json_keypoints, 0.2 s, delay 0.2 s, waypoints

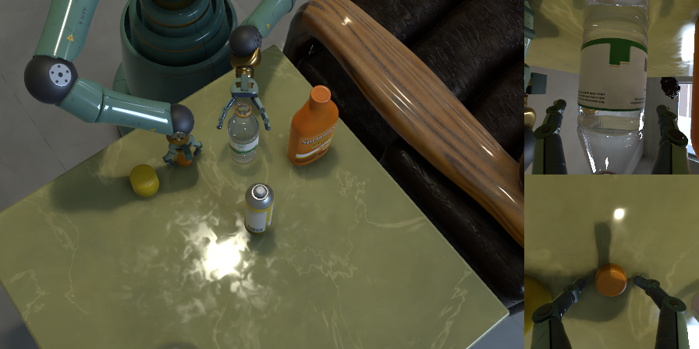R 360 -217 13, 0 0 -100, 17 98 0, 46, tips 0 -31 97, 0 26 96. L 415 -98 117, 74 -56 -37, 61 80 0, 83, tips 0 50 96, 0 -49 97. Camera 887 -448 1272, -29 25 -92, 60 80 3
{"right": {"points": [360.5, -217.0, 132.6, 354.8, -248.9, 12.5, 366.1, -184.3, 12.7], "thumb": [0.0, -30.6, 96.5], "index": [0.0, 25.9, 96.5]}, "left": {"points": [326.2, -30.5, 162.0, 446.0, -56.8, 117.1, 383.5, -138.9, 117.0], "thumb": [0.0, 49.9, 96.3], "index": [0.0, -49.3, 96.8]}}

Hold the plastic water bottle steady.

{"right": {"points": [361.1, -217.1, 132.4, 354.5, -248.2, 12.4, 366.0, -185.6, 12.4], "thumb": [0.0, -27.7, 96.2], "index": [0.0, 27.2, 97.0]}, "left": {"points": [332.0, -33.8, 161.0, 451.6, -61.2, 116.2, 388.4, -142.8, 116.0], "thumb": [0.0, 49.6, 96.4], "index": [0.0, -49.1, 96.8]}}
